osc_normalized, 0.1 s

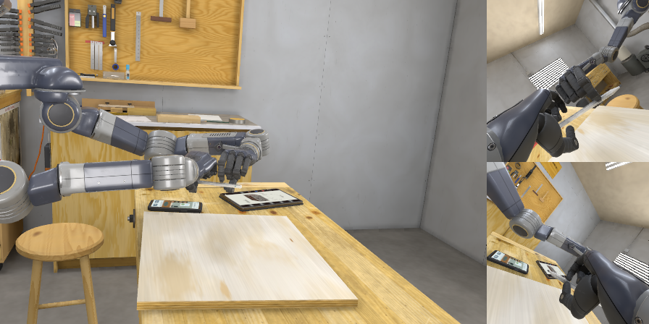R 478 315 168, -18 64 -74, -20 72 67, 0, tips 19 35 106, 19 53 108, 6 45 63, -10 43 56, -22 42 51. L 553 315 171, 16 -64 -75, -13 74 -66, 16, tips 17 -25 106, 17 -69 107, 6 -43 74, -10 -40 66, -21 -39 60. Camera 1112 -571 468, -49 85 -21, 86 51 7

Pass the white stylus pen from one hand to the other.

[0.000, 0.000, 0.000, 0.000, 0.000, 0.000, 1.00, 0.000, 0.000, 0.000, 0.000, 0.000, 0.000, 0.000, 0.000, 0.000, 0.000, 0.000, 0.000, 0.000, 0.000, 0.000, 0.000, 0.000, 0.000, 0.000, 0.000, 0.000, 0.81, 0.000, -0.016, 0.000, 0.000, 0.016, 0.000, 0.000, 0.000, 0.000, 0.000, 0.000, 0.000, 0.000, 0.000, 0.000]
